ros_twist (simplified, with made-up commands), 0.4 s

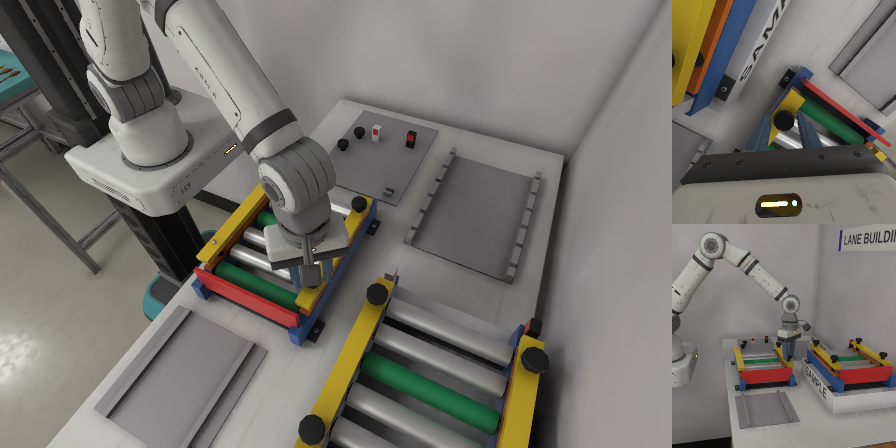R 588 -140 977, -1 0 -100, -72 -69 1, 38. Base. Camera 797 -386 1501, -34 53 -78, 86 51 -3

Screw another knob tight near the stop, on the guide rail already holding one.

twist: {linear: {x: 0.000, y: -0.002, z: -0.001}, angular: {x: 0.01, y: 0.00, z: 0.56}}
gripper: {position: 0.038}
cmd_vel: {linear: {x: 0.000, y: 0.000}, angular: {z: 0.000}}
